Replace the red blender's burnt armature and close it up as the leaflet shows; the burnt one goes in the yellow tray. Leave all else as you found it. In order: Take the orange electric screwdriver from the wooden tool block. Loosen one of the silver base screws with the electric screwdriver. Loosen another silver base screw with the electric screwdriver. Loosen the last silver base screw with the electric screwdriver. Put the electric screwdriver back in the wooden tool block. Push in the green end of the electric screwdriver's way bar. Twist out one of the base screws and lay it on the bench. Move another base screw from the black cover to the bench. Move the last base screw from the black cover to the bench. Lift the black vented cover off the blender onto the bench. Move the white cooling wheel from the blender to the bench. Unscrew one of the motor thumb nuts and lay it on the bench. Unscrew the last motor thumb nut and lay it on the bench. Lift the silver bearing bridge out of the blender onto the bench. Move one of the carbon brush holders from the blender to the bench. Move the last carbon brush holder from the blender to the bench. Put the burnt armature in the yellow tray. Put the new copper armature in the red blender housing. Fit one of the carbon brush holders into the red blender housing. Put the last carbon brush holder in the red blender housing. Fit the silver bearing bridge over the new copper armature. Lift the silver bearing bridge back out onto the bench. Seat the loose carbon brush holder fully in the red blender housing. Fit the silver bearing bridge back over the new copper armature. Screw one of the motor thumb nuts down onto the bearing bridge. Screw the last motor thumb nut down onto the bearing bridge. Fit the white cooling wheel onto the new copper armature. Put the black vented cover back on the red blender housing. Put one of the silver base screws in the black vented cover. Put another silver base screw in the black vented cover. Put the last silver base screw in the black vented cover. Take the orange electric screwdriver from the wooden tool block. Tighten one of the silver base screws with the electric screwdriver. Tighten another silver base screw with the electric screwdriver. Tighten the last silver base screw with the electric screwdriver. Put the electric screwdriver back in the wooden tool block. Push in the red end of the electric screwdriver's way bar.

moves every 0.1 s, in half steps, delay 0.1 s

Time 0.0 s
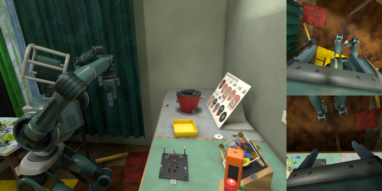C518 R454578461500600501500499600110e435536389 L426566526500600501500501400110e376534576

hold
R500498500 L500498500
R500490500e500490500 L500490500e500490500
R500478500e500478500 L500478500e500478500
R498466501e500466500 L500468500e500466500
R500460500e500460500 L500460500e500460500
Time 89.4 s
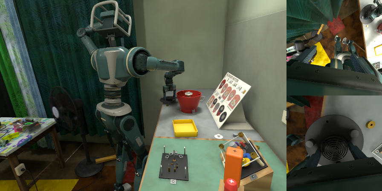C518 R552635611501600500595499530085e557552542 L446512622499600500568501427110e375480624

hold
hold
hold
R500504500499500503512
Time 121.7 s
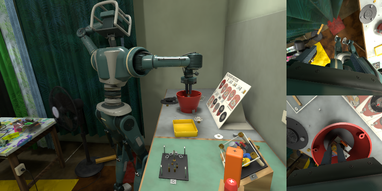C518 R581607559500600500572500431017e570537486 L446512622499600500568501427110e375480624

R500500500500424500500
R500500500502428499500
R500500500502452499500
R500500500500482500510
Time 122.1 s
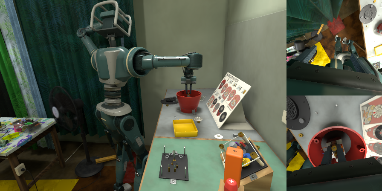C518 R581607559500600500597500476017e570536486 L446512622499600500568501427110e375480624

R500500500500498500505
hold
hold
R499500498
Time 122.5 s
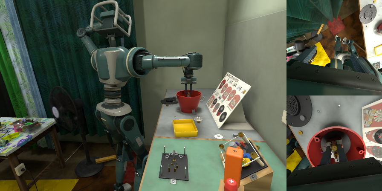C518 R581607559500600500598500479022e570536486 L446512622499600500568501427110e375480624

R492500488
R487500484
R494500506
R504500536
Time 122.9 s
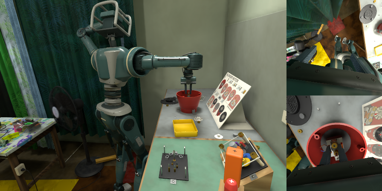C518 R580607557500600501598500479023e569536484 L446512622499600500568501427110e375480624

R513500537
R516500513
R508500476
R495500453
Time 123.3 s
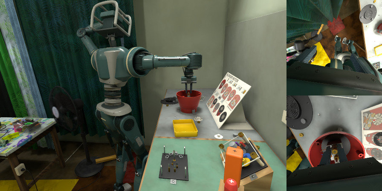C518 R582607561500600500598500479022e570537489 L446512622499600500568501427110e375480624

R486500464
R483500489
R492500524
R505500544
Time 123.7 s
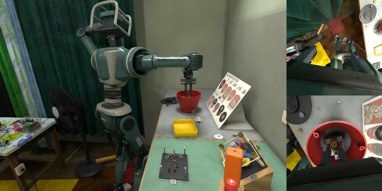C518 R580607556500600500598500479022e569537483 L446512622499600500568501427110e375480624

R513500537
R515500512
R508500476
R495500456
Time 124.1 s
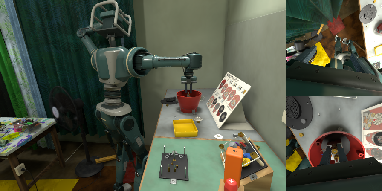C518 R582607560500600500598500479022e570537488 L446512622499600500568501427110e375480624

R487500463
R483500489
R490500525e506494527
R504500546
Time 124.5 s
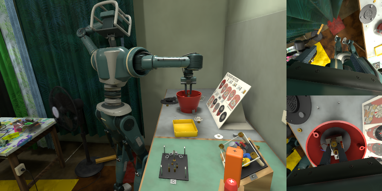C518 R580607556500600500598500479023e569537483 L446512622499600500568501427110e375480624

R513500537
R515500512
R509500477
R496500457
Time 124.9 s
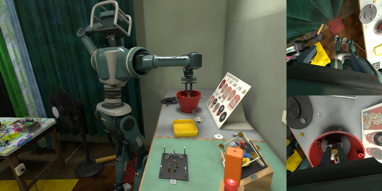C518 R582607561500600500598500479022e570536489 L446512622499600500568501427110e375480624

R486500464
R485500488
R492500524
R504500546
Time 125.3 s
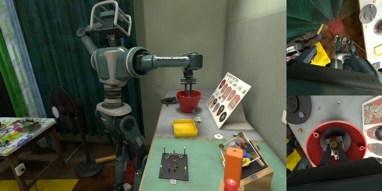C518 R580607556500600500598500479022e569536483 L446512622499600500568501427110e375480624

R513500537
R515500512
R508500476
R495500456
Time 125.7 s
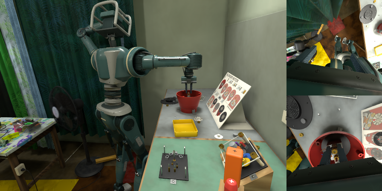C518 R582607561500600500598500479022e570537489 L446512622499600500568501427110e375480624

R487500463
R483500489
R492502524
R504502543
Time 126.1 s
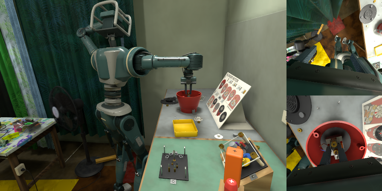C518 R580607556500600500598500479023e569537483 L446512622499600500568501427110e375480624

R505500526
R504500495
R502500484
hold
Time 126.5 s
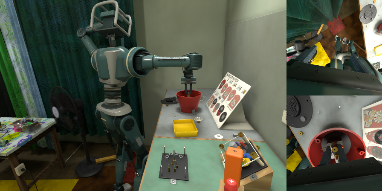C518 R581607559500600500598500479022e570537487 L446512622499600500568501427110e375480624

R500500500
hold
R498498497
R492498488
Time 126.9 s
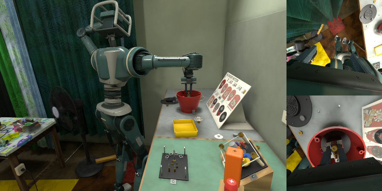C518 R581607559500600500598500479022e570537486 L446512622499600500568501427110e375480624

R489500483
R496500508
R504500536e508498541
R513500537e508494541
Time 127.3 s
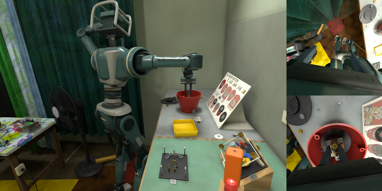C518 R580607558500600500598500478023e569537485 L446512622499600500568501427110e375480624

R516500513
R508500476
R496500454
R487500463
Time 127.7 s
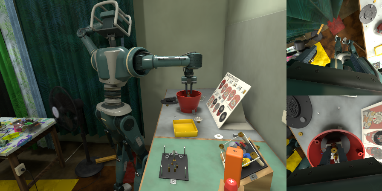C518 R582607559500600501598501479023e570536488 L446512622499600500568501427110e375480624

R483500489
R492500524
R504500546
R514500539
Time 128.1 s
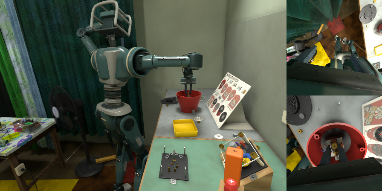C518 R580607558500600500598500478022e569536485 L446512622499600500568501427110e375480624

R515500512
R508500476
R495500456
R486500464
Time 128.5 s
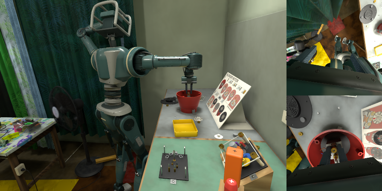C518 R582607559500600501598501479023e570537488 L446512622499600500568501427110e375480624

R483500489
R492500524
R505500544
R513500537
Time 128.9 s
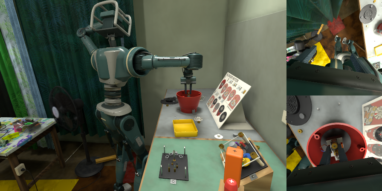C518 R580607558500600500598500478023e569537485 L446512622499600500568501427110e375480624

R515500512
R508500476
R495500456
R486500464
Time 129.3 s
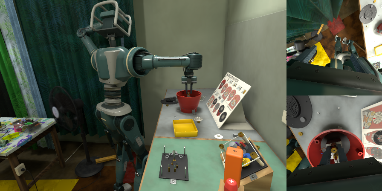C518 R582607559500600501598501479023e570537488 L446512622499600500568501427110e375480624

R483500489
R492502524
R506502546
R513500537
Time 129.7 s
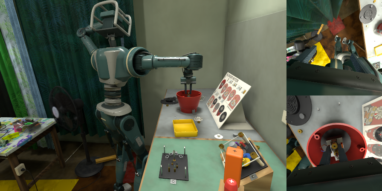C518 R580607558500600500598500478022e569537485 L446512622499600500568501427110e375480624

R515500512
R508500476e497494481
R495500456e494488461
R487500463e493492464
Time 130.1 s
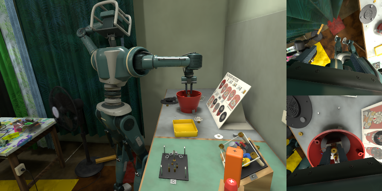C518 R582607559500600500598500479022e570537488 L446512622499600500568501427110e375479624

R483500489
R492500524
R505500544
R514500539
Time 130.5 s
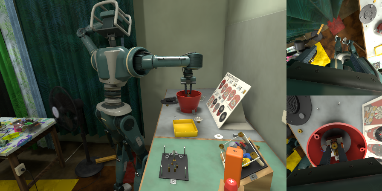C518 R580607558500600500598500478022e569536485 L446512622499600500568501427110e375479624

R515500512
R508498476
R496498454
R487500466
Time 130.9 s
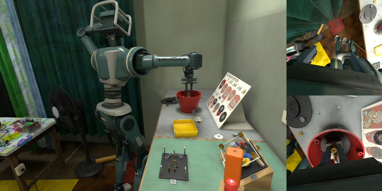C518 R582607559500600500598501479022e570536488 L446512622499600500568501427110e375479624

R485500491
R492500527
R504500546
R512500536
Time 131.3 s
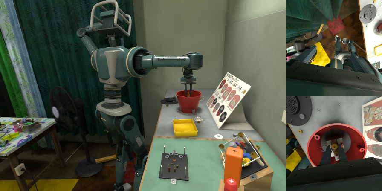C518 R580607559500600500598500479023e569536485 L446512622499600500568501427110e375479624

R515500509
R510500475
R496502454
R495502463
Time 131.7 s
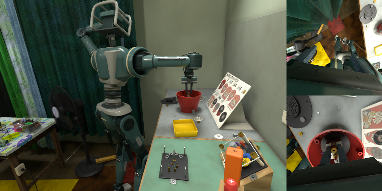C518 R581607558500600501598501479022e569537485 L446512622499600500568501427110e375479624

hold
hold
hold
hold
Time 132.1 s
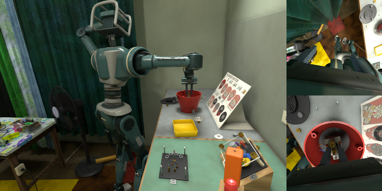C518 R581607556500600500598500479022e569537483 L446512622499600500568501427110e375479624

R499500513
R497500524
R499500520
R498500508500500500491
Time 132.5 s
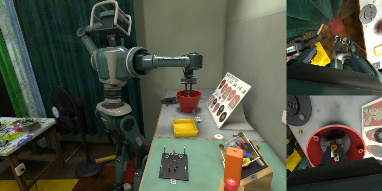C518 R581607559500600500598500479022e570537485 L446512622499600500568501427110e375479624

hold
hold
R500500500
R500500500500496500500
R500498500500484500500
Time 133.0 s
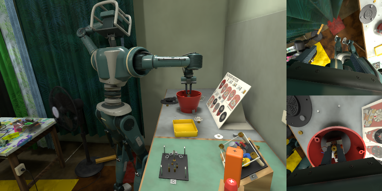C518 R581607559500600500598500479017e570537486 L446512622499600500568501427110e375479624

R500498500500470500500
R500496500500464500500
R500496500500464500500
R500498500500478500500
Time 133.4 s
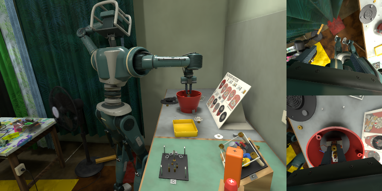C518 R581607559500600500600500497017e570537486 L446512622499600500568501427110e375479624

R500500500500492500500
hold
hold
R500488500
R499474503
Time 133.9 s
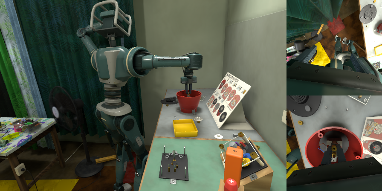C518 R581607559500600500600500507017e570537486 L446512622499600500568501427110e375479624

R500462519500504500500e504482517
R500462540500508500500e507480536
R501480571500510500500
R501506593500512500500
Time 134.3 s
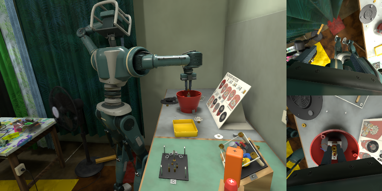C518 R581599565500600500600500503017e571534493 L446512622499600500568501427110e375479624

R502526604500512500500
R502540602500512500500
R501554593500512500500
R502568580501514497500
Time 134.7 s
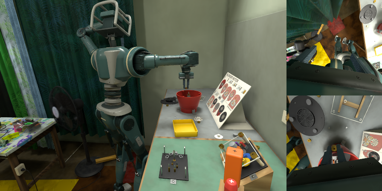C518 R581604583499600500600501495017e571536510 L446512622499600500568501427110e375479624

R503582565501514497500
R501592552502512499500
R502594535502512499500
R502592521502512499500
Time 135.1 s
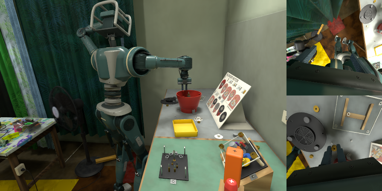C518 R582620598499600500599500486017e566545527 L446512622499600500568501427110e375479624

R499578510502510499500
R501556504500506500500
R501538502
R500526500
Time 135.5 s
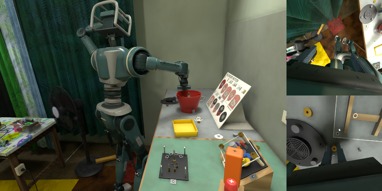C518 R582636601500600500598500479017e561554534 L446512622499600500568501427110e375479624

R500516500502500499500
hold
hold
hold
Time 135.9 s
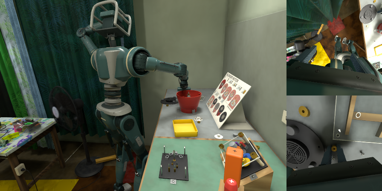C518 R582639601500600501598500479017e560556535 L446512622500600500568501427110e375479624

R500500500
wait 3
R500502500500500500510
R500502500500500500509
R500500500
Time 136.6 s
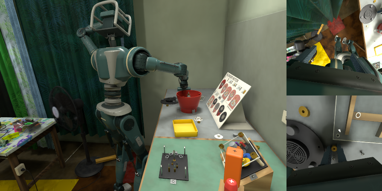C518 R582639601500600500598500479023e560556534 L446512622499600500568501427110e375479624

hold
hold
hold
R500478500
R501452497
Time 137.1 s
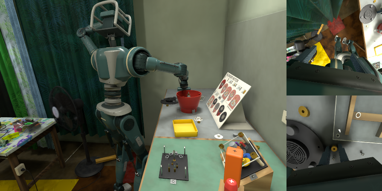C518 R582639601500600500598500479026e560556534 L446512622499600500568501427110e375479624

R501422490
R500406481498500501506
R499400469
R499406455
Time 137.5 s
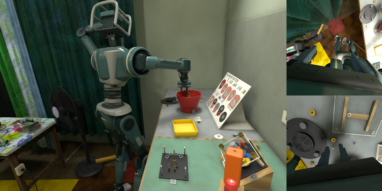C518 R582622598500600500598500479032e565548529 L446512622499600500568501427110e375479624

R497416437
R497426423
R496440411
R497452404
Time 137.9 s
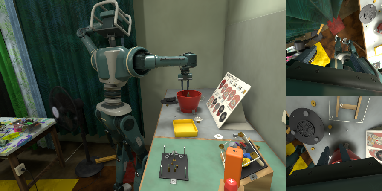C518 R581605584500600500598500479032e570539514 L446512622499600500568501427110e375479624

R497464397
R495474395
R495492395
R496508407
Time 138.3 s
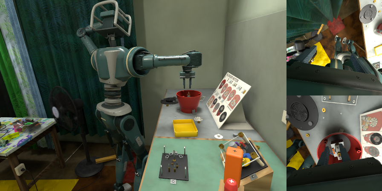C518 R580598563500600500598500479032e571535492 L446512622499600500568501427110e375479624

R498528439
R498544472
R498552494497500499500e502506506
R500548500e502508506
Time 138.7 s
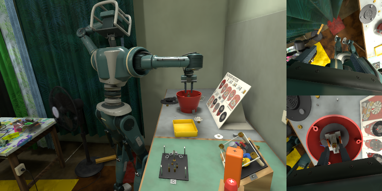C518 R579604552499600500598501479032e568536479 L446512622499600500568501427110e375479624

R500528500e501510504
R500512500e500504500
hold
R500500500500500500486
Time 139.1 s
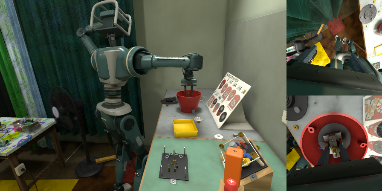C518 R579610552500600499598500479032e568537480 L446512622499600500568501427110e375479624

R500498500
hold
hold
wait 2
R500482500
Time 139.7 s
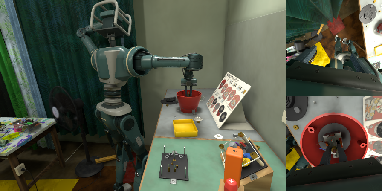C518 R579610552500600499598500479022e568537480 L446512622499600500568501427110e375479624

R500464500
R497450499
R487452499
R456464495
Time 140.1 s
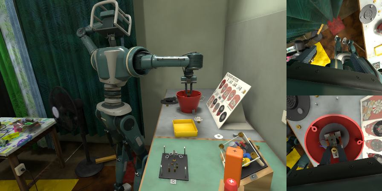C518 R579603552500600499598500479022e568535479 L446512622499600500568501427110e375479624

R423484489
R404500485
R398512483
R399526485
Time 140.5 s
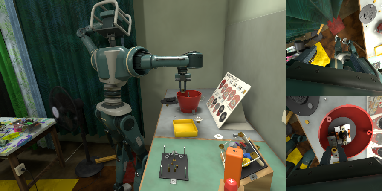C518 R565599550500600499598500479022e567534476 L446512622499600500568501427110e375479624

R405540486e503512508
R419556489501500502500e504518517
R430572491e505526523
R445588493
